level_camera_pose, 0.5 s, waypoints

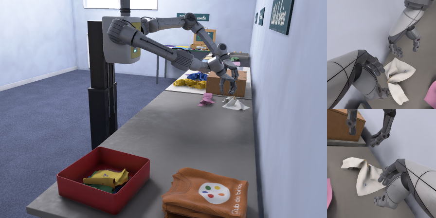R 444 469 1737, 1 100 1, 97 -1 25, 39, tips 14 23 134, 25 79 135, 7 78 135, -12 79 131. L 485 411 1874, 0 100 0, -64 0 77, 43, tips 14 -21 134, 25 -80 136, 6 -81 135, -12 -81 131. Base. Camera 586, 1 33 94, 100 -3 0
R611617684501600501597499525039t500500500i500500500m500500500r500500500 L621603719500600500436500577043t500500500i500500500m500500500r500500500 B500500500

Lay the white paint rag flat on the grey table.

R617633694501600501596499527039 L622603719500600500436500577043
